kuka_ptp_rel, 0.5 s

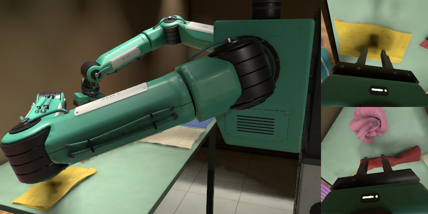R joints 102 22 -122 79 -81 59 -96, 716 -135 112, 18 1 -98, -48 -87 -10, 40. L joints 68 32 -78 90 71 -90 56, 628 154 57, 1 0 -100, 1 -100 0, 40. Torso joints 637. Base. Camera -11 852 489, 37 -89 -26, -92 -38 -1

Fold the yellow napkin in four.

R: PTP_REL {A1 -0.04, A2 -0.04, A3 0.03, A4 -0.13, A5 0.04, A6 0.03, A7 -0.09}
L: PTP_REL {A1 -1.66, A2 -0.60, A3 -0.57, A4 -2.14, A5 -1.45, A6 2.02, A7 -1.25}
